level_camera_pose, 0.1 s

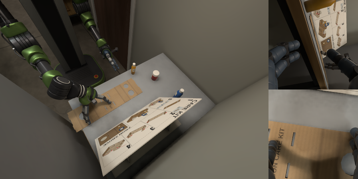R -132 668 222, 36 86 -36, -66 -4 -75, 126, tips 0 -76 145, 12 74 147, -12 75 146. L -71 685 542, 50 1 -87, -29 -94 -18, 49, tips 0 34 145, 12 -33 146, -12 -33 146. Base. Camera 687, 8 88 48, 100 -9 0
R467667306536586464434496425126t500500500i500500500m500500500 L482671385550501413471406482049t500500500i500500500m500500500 B500500500

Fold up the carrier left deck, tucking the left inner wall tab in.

R462668310535586464434495425126t500502501m500498501 L482671385550501413471406482050
